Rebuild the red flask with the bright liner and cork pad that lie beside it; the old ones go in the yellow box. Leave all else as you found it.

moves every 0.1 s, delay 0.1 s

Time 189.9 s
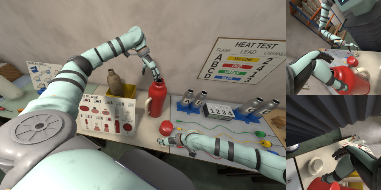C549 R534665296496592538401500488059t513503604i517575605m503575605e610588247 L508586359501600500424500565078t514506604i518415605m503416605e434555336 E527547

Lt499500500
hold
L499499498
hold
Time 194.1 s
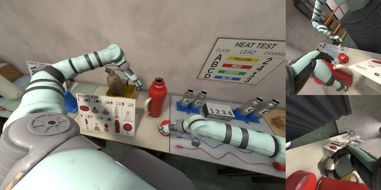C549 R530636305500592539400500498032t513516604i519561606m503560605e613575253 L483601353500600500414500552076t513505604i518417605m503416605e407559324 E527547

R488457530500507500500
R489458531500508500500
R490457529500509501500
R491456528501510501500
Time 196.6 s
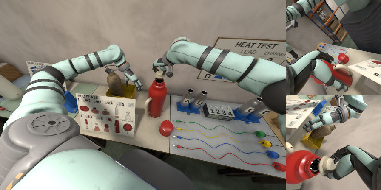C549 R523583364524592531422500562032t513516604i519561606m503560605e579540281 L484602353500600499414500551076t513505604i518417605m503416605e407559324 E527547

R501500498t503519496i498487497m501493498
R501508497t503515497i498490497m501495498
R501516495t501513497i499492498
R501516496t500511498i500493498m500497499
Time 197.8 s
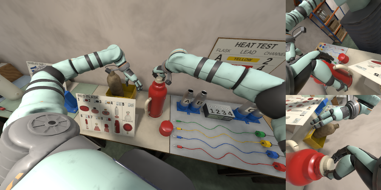C549 R524592363524592531422499562033t513515604i517562605m504560605e580545281 L484602353500600499414500551076t513505604i518417605m503416605e407559324 E527547

Rt500502500i500499500m500499500
R500499498t500499500i500501500m500501500
R500498498t500499500i500501500m500501500
R501496498t500498500i500502500m500502500
R501488499t500498500i500503500m500503500
R501481499t500495500i500505500m500506500
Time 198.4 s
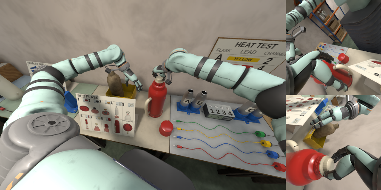C549 R524591363524592531422500562038t512513605i517564605m503562605e580545281 L484602353500600499414500551076t513505604i518417605m503416605e407559324 E527547

R501486499t500497500
R501494498i501502500m500504500
hold
hold
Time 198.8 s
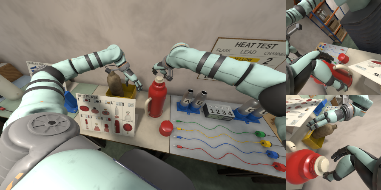C549 R524587363524592531421500562046t512510605i518568605m503569605e580542281 L484602353500600499414500551076t513505604i518417605m503416605e407559324 E527547

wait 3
R501498498
hold
hold
Rt500504500i500497500m500497500
Rt500509500i500492500m500492500
Rt500512500i500488500m500488500
Rt500512500i500489500m500488500
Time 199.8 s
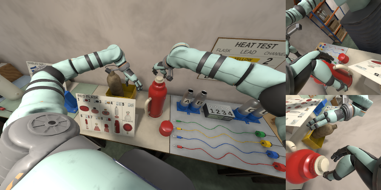C549 R524587363524592531422500562042t512512605i518566606m503567605e580542281 L484602353500600499414500551076t513505604i518417605m503416605e407559324 E527547

Rt501506499i500496499m500498499
Rt502520494i499486496m500493498
Rt500502500i500498500m500498500
Rt501511496i500492498m500495499
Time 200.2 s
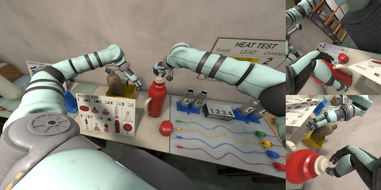C549 R524587363524592531421500562014t513527603i518553604m503556604e580542281 L484602353500600499414500551076t513505604i518417605m503416605e407559324 E527547

Rt499493502i500505502m500500501
Ri500504501
R500500498
R500501498
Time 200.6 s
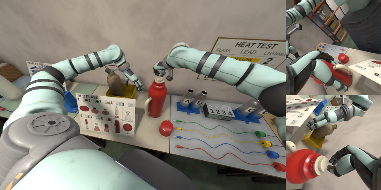C549 R524587363524592531422500562011t513528603i517552605m503553605e580542281 L484602353500600499414500551076t513505604i518417605m503416605e407559324 E527547

R501502498
R501503498
R500504498
R500504498
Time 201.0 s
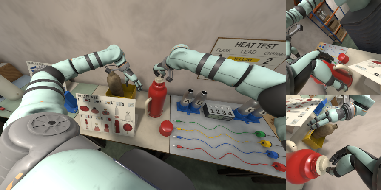C549 R524589363524592531422499562015t512525604i518553605m503553605e580543281 L484602353500600499414500551076t513505604i518417605m503416605e407559324 E527547

R501506498
R501508498499500499500
R502509499
R502509499i501502501
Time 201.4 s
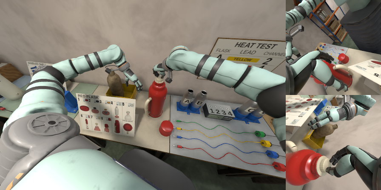C549 R524589364523592531422499562015t512525604i517552604m503553605e580544282 L484602353500600500414500551076t513505604i518417605m503416605e408559325 E527547

hold
Ri502503502
hold
Ri502504502
Ri502504502
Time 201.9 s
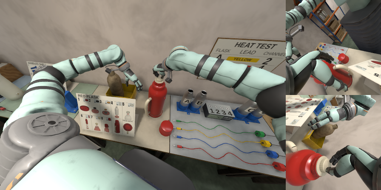C549 R524589364523592531422499562015t512525604i517552604m503553605e580544282 L484602353500600500414500551076t513505604i518417605m503416605e408559325 E527547

Ri503505502
R502505499e497498501
R502501499i503505502
R502496499
R501491498
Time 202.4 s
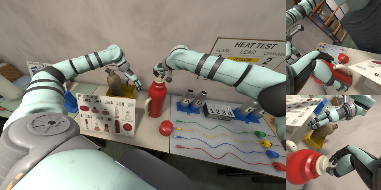C549 R524589364524592530422500562016t512525604i518554606m503553605e580543282 L484602353500600499414500551076t513505604i518417605m503416605e407559324 E527547

R500492498
Ri499498499
R500497497i498497499
hold
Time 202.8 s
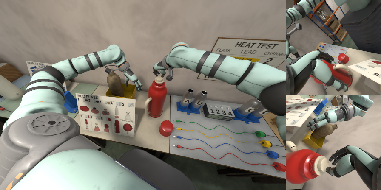C549 R524587363524592530422500562017t512525604i519555606m503553605e580541281 L484602353500600500414500551076t513505604i518417605m503416605e407559324 E527547

R501498498t500497500i499502499m500503500 L499499496
R499494495500498500500t500492500i500508499m500509500 L493499484
R497492489501496500500t500487500i500513500m500514500 L486498471501499500500
R494504477501491500500t500483500i500516500m500516500 L483498466500498500500
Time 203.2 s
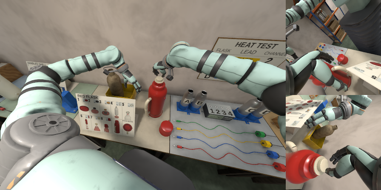C549 R523586362523592531420500560026t512520604i518559605m503559605e580541280 L481602348500600500414500551076t513505604i518417605m503416605e404558322 E527547

R493520466500487500500t501482500i500517500m500517500 L484498468
R498532463500485500500t501482500i500518500m500517500 L491498481500499500500
R503538465500484500500t500482499i500514500m500518500
R508541469500484500500t500482495i500516495m500518496 L502499499
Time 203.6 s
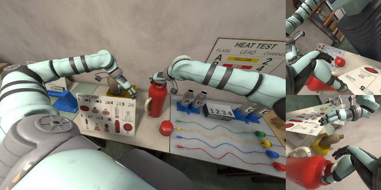C549 R521596349517592536410500544070t513498605i518582606m503581606e589546278 L476601339500600501413500549076t513505604i518417605m503416605e396552315 E527547

R512542471500485500500t500483493i500516492m500518493
R514543473500486500500t500487493i500513492m500513493
R516543474500487500500t499492495i500511492
R518542476500487500500i500508495
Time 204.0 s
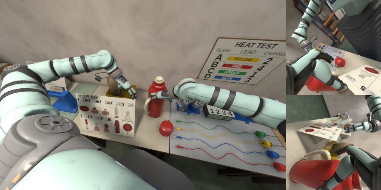C549 R525613338510591539403500525080t513480599i518596601m503600600e599559271 L476602339500600500413500549076t513505604i518417605m503416605e395552314 E527547

R519543478500488500500t500499499i500502497
R520544480500489500500
R520544481500489500500
R518543481501490500500
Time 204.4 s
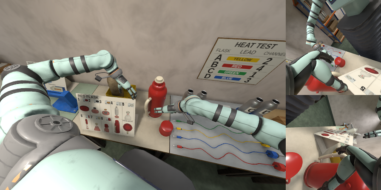C549 R534635328501591541400500504080t513477596i518602597m503602598e605572263 L476602339500600500413500549076t513505604i518417605m503416605e395552315 E527547

R515542480501490500500
R511537482501492499500
R506529485500494499500e498517491
R503515491e498508496
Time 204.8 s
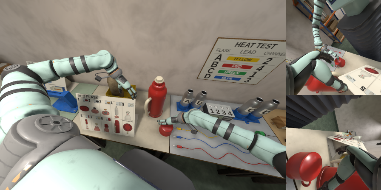C549 R540653320496591542400500490080t513477596i518602596m503602598e606585254 L476601339500600500413500549076t513505604i518417605m503416605e395552315 E527547

R501503496500499500500e499502499
hold
hold
hold
hold
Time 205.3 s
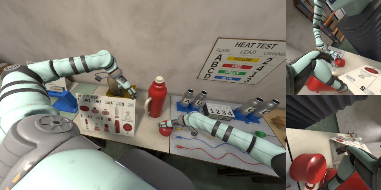C549 R540656319495591541401500488080t513477596i518602596m503602598e606587253 L476602339500600500413500549076t513505604i518417605m503416605e395553315 E527547

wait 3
R503511502
R505524505
R503527503 L501498498
R501525500
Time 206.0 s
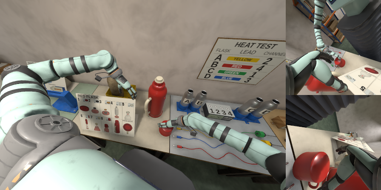C549 R541661321495591541401500488080t513477596i518602596m503603598e603591253 L476602339500600500413500549076t513505604i518417605m503416605e395553315 E527547

R500519499
R500511498
R500504498
hold
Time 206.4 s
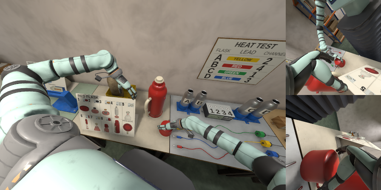C549 R541670321495591541401500488080t513477596i518602596m503603598e599597252 L476601339500600500413500549076t513505604i518417605m503416605e395552315 E527547

R501499499
hold
Rt500502501i500498501m500496502
Rt500505503i500496503m500494503
Ri500496503m500494503
Ri500496503m500495503
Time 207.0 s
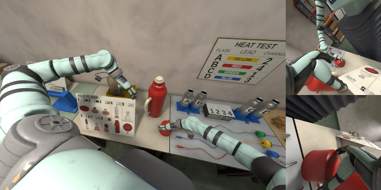C549 R541671321495591541401500488080t513479597i518600597m503599600e599597252 L476601339500600500413500549076t513505604i518417605m503416605e395552315 E527547

Rt500502501i500495503m500496503
Ri500494503m500496503
Rt500502501i500494503m500495503
Ri500495503m500494502
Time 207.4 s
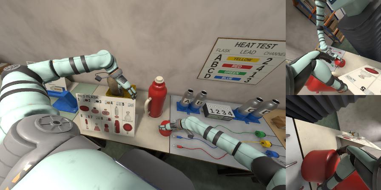C549 R541671321495591541401500488080t513483599i518594601m503594603e599597252 L476601339500600500413500549076t513505604i518417605m503416605e395552315 E527547

Rt500503502m500494501
Rt500503502i500496502m500495500
Rt500499499i500499500m500495500
Rm500495500
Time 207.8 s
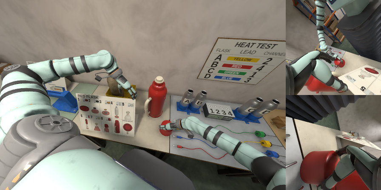C549 R541671321495591541401500488080t512484601i518591604m503587605e599597252 L476601339500600500413500549076t513505604i518417605m503416605e396552315 E527547

Rt500507502i500496501m500499500
Rt500517505i500493502m500499500
Rt500525506i500489503m500495501
Rt501524505i500488503
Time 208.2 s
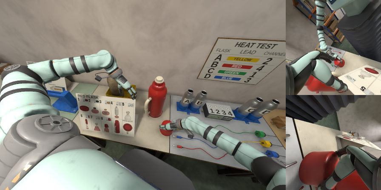C549 R541671321495591541401500488080t512485601i518588605m503584605e599597252 L476601339500600500413500549076t513505604i518417605m503416605e395552315 E527547

R500498499t501522504m500494500
R500493499t502521504m500494500
R500485500500502500500
R502472502500507500500
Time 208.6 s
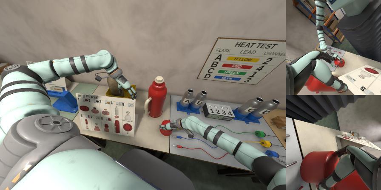C549 R541670321495591541401500488080t512488602i518587605m503583605e599597252 L476601339500600500413500549076t513505604i518417605m503416605e395552315 E527547

R505460505500512500500e521469507
R506452508500515501500e521462509
R507448511500517501500e517462507
R508447513500518500500e513467505
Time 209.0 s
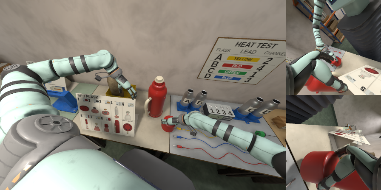C549 R543653323502591541400500505080t513488602i518586605m503583605e607583254 L476601338500600500413500549076t513505604i518417605m503416605e395552315 E527547

R508448514500518500500
R507448515500517501500
R507447515500517501500t499519503
R506448515500518500500
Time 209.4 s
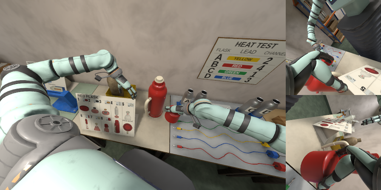C549 R547633329512591540404500529080t513489603i518587605m503583605e612570256 L476601338500600500413500549076t513505604i518417605m503416605e395552315 E527547

R505447516500518500500
R503447517500517500500
R502448518500517500500
R499448518500518500500
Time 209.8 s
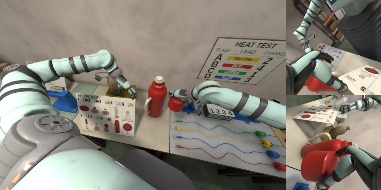C549 R550607338523591535417500556080t513489603i518587605m503584605e611558260 L476601338500600500413500549076t513505604i518417605m503416605e395552315 E527547

R497448518500518500500
R493449520500517500500
R489451521500517500500
R481455522501517500500
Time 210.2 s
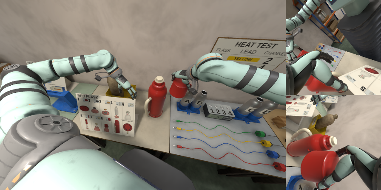C549 R548585347532591526435500576080t513489603i518587605m503584605e604543268 L476601338500600500413500549076t513505604i518417605m503416605e395552315 E527547

R473461524501517499500t498518503m501493501
R463475524501518499500
R457489522501518500500
R461501517501515500500
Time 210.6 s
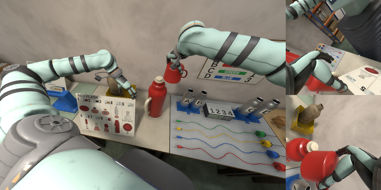C549 R537569358538591517459501591080t512489603i518587605m504584606e583531278 L476601338500600500413500549076t513505604i518417605m503416605e395552314 E527547

R469509511501511500500
R484507504501506500500
R497502499
L502498498
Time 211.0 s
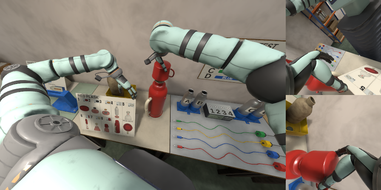C549 R524571363540591509476501597080t512489603i518587605m504584606e565531283 L476601338500600500413500549076t513505604i518417605m503416605e396552314 E527547

Rt501518503i499488503m499492500
R500501499t501515502i499490502m499494500
R499512500t501511502i499493502m500496500
R500524500t499508502i499494502m500497501
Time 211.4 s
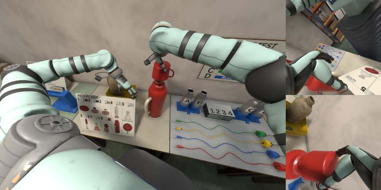C549 R524571364540591510476500597080t512489603i518587605m504584606e564531283 L476601338500600500413500549076t513505604i518417605m503416605e395552315 E527547

R501532499t498505501i500495502
R501533498t498504500i500495501e499517503
R501527498t499504500i500496501m500496500e498513502
R501520498t499503500i500497501e497510502
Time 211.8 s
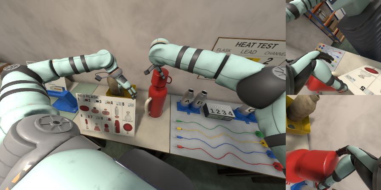C549 R524585364540591510475500597080t512489603i518588605m504585606e565538284 L476601338500600500413500549076t513505604i518417605m503416605e396552314 E527547

R500515498e497508501
R500510498t499502501m500497500e498509501
R500504498e498506501
R501500498t500503501i500497501
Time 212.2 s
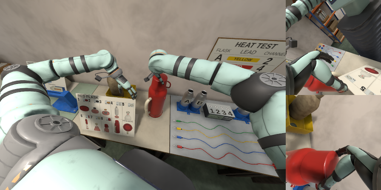C549 R524593364540591510475500597080t512488602i518589604m503585606e564542285 L476601338500600500413500549076t513505604i518417605m503416605e396552314 E527547

hold
hold
Rt501502501i499498501m500498501
Rt500501500i500499500m500499500
R501498498t500499500i500499500m500501500
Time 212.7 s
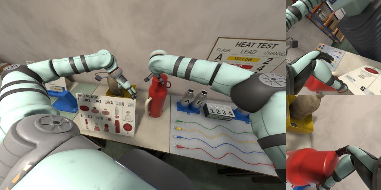C549 R524593364540591510475500597080t512486602i518590604m503586606e564542285 L476601338500600500413500549076t513505604i518417605m503416605e396552315 E527547

R501496498t500499500i500501500
R501491498t500499499i500502499m500502500
R502485497t500500499i500503498m500503500
R502481497t500500499i500504498
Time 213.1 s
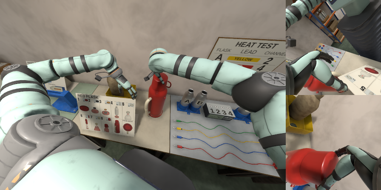C549 R524591364540591510475500597080t512483601i518589604m503587606e565541284 L476601338500600500413500549076t513505604i518417605m503416605e396552314 E527547

R501482497t500501500i500505497m500503499
R500488498t501502501m500506497
Rt501501501
hold
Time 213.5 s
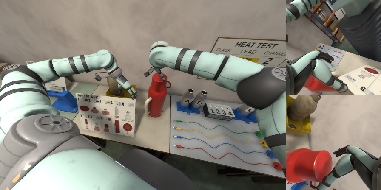C549 R524585364540591510475500597080t512484600i518590604m503591605e565538284 L476601338500600500413500549076t513505604i518417605m503416605e396552315 E527547

Ri500504498
hold
hold
hold
